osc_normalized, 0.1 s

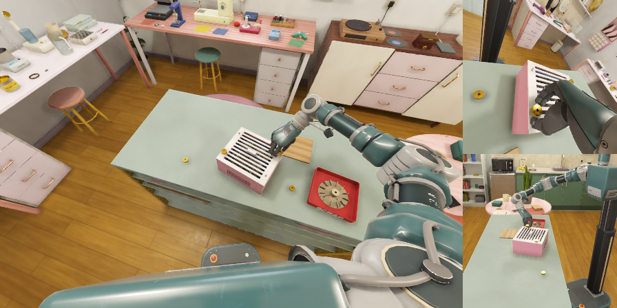R 492 -251 134, 1 1 -100, -41 91 1, 31, tips 15 23 124, 23 70 125, 6 70 125, -10 40 66, -21 39 60. Base. Head -5 58. Camera 123 -11 739, 53 -4 -85, -9 -100 0

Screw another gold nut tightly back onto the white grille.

[0.000, 0.000, 0.000, 0.003, -0.006, 0.309, 0.38, -0.001, 0.009, 0.000, 0.000, 0.000, 0.000, 0.000, -0.013, 0.000, 0.000, 0.000, 0.000, 0.000, 0.000, 0.000, 0.000, 0.000, 0.000, 0.000, 0.000]
